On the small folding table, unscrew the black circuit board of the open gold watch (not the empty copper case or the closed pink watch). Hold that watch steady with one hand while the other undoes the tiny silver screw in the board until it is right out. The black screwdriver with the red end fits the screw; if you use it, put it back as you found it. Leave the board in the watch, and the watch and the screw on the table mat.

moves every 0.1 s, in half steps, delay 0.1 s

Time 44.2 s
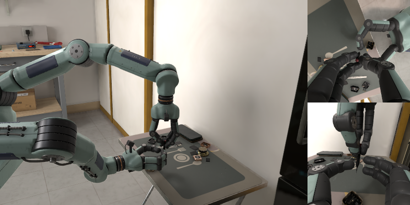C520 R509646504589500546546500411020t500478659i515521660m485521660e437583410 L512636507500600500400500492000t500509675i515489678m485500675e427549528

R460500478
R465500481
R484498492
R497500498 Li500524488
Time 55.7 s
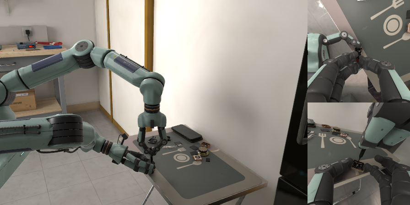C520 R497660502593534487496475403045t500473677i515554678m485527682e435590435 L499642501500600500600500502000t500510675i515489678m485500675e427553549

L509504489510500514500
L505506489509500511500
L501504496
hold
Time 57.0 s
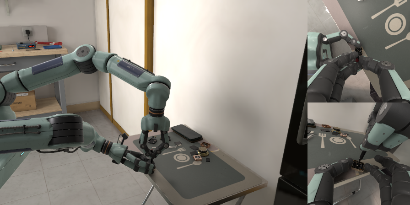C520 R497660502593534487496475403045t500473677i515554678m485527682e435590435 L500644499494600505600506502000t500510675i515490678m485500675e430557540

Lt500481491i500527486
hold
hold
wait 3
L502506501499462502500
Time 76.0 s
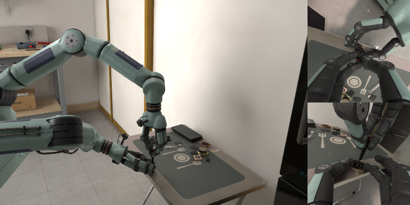C520 R497660502593534487496475403045t500473677i515554678m485527682e435591435 L501644503501600492425506566000t500510676i515490678m485501675e422539532

L492504502500414500500
L491504499500414500500
L492504497500414500500
L492504497502412501500
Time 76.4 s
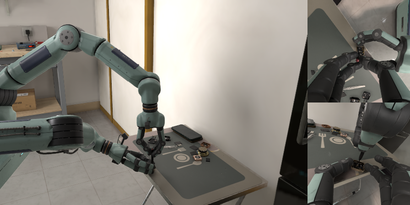C520 R497660502593534487496475403045t500473677i515554678m485527682e435591435 L499644504506600494401506509000t500510676i515490678m485501675e419534528

L492504497502412501500
L493504496501410498500
L494504494501408498500
L496504492502406501500
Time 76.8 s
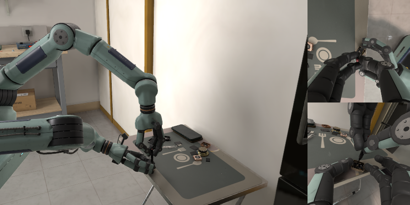C520 R497660502593534487496475403045t500473677i515554678m485527682e435591435 L498644503508600500419506441000t500510676i515490678m485501675e417531519

L497504493502402501500
L498504492500400500500
L498504492500398500500
L501504491500396500500
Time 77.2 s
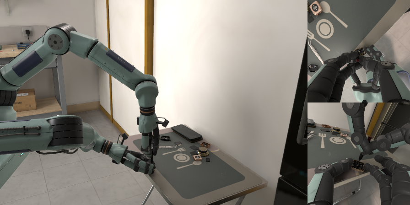C520 R497660502593534487496475403045t500473677i515554678m485527682e435591435 L497644502506600505477506403000t500510676i515490678m485501675e415532508

L503504492502392501500
L506504492502390501500
L507504493502390501500
L507504493500390500500
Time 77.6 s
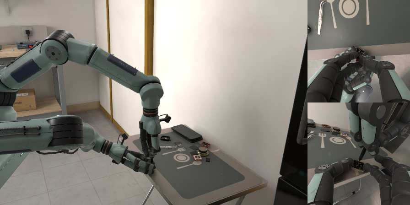C520 R497660502593534487496475403045t500473677i515554678m485527682e435591435 L498644500501600508552506415000t500510676i515490678m485501675e416538497

L508504496501390498500
L508504498500390500500
L508504498500388500500
L509504501500388500500
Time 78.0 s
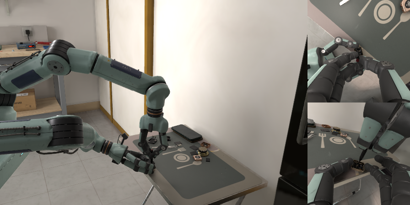C520 R497660502593534487496475403045t500473677i515554678m485527682e435591435 L500644499495600506597506477000t500510676i515490678m485501675e418546490

L507504500500410500500
L503504502500452500500
L502502501
L500500500
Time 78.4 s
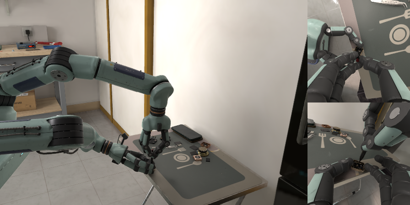C520 R497660502593534487496475403045t500473677i515554678m485527682e435591434 L501644500493600503596506528000t500510676i515490678m485501675e420552488

L500494500
L498488499
L499486497
hold
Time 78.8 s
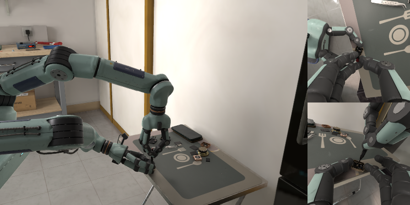C520 R497660502593534487496475403045t500473677i515554678m485527682e435591434 L501642499493600503596506528000t500510676i515490678m485501675e420551488

hold
hold
L497500501500542500500
L493500500497584501500
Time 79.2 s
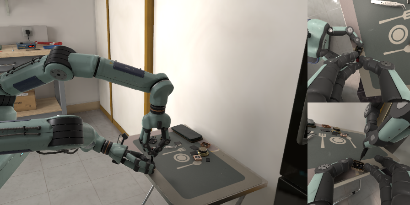C520 R497660502593534487496475403045t500473677i515554678m485527682e435591434 L501642499493600503597506525000t500510676i515490678m485501675e420551488

L491498499497604501500
L492500502500606500500
L492500502500608500500
L492500502500610500500
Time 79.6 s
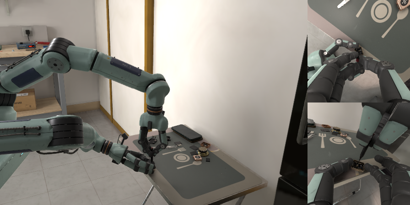C520 R497660502593534488496475403045t500473677i515554678m485527682e435591434 L499642500496600507588506452000t500510676i515490678m485501675e418544491

L494500506500610500500
L494500506500608500500
L494500508500606500500
L497500508500606500500
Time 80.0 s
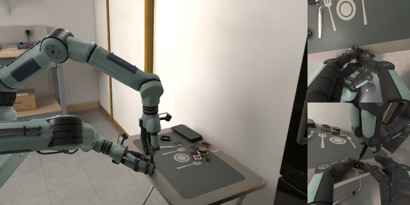C520 R497660502593534488496475403045t500473677i515554678m485527682e435591434 L498642501502600507527507404000t500510676i515490678m485501675e416537498

L500500507499604502500
L500500507499602502500
L502500508498598499500
L503498507498594499500
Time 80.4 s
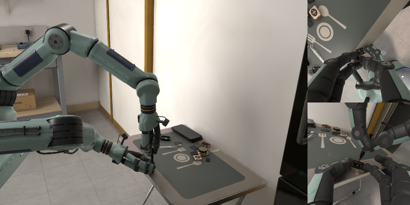C520 R497660502593534488496475403045t500473677i515554678m485527682e435591434 L498642502506600504453506412000t500510676i515490678m485501675e415532508

L503500507500592500500
L504500505500590500500
L505500503499590502500
L507500504499588502500
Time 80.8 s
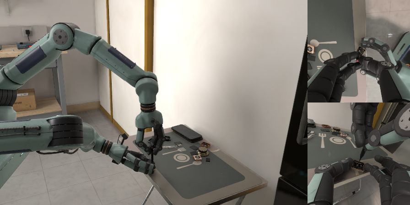C520 R497660502593534488496475403045t500473677i515554678m485527682e435591434 L498642503507600499408506461000t500510676i515490678m485501675e416531518

L507500504500586500500
L506502502500584500500
L507500500500584500500
L506502499499586502500
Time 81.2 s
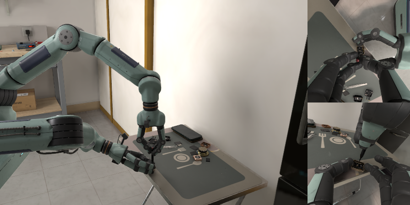C520 R497660502593534488496475403045t500473677i515554678m485527682e435591434 L500642503505600495403506523000t500510676i515490678m485501675e419534527

L507500497499586502500
L507500497498584499500
L505500496498584499500
L505500496500584500500
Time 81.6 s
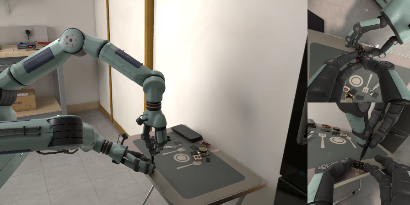C520 R497660502593534488496475403045t500473677i515554678m485527682e435591434 L501642503501600493434506575000t500510676i515490678m485501674e422539532

L504502493500584500500
L503502495500584500500
L502500494500586500500
L500500493500586500500
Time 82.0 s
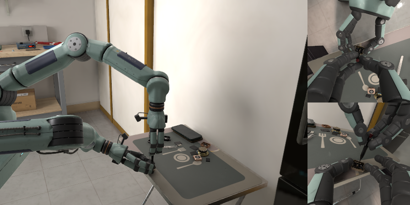C520 R497660502593534488496475403045t500473677i515554678m485527682e435591434 L502643502496600494490506599000t500510676i515490678m485501674e424543533

L500500493500584500500
L500502493500584500500
L497500493500586500500e511522509
L497502493500588500500e513530523
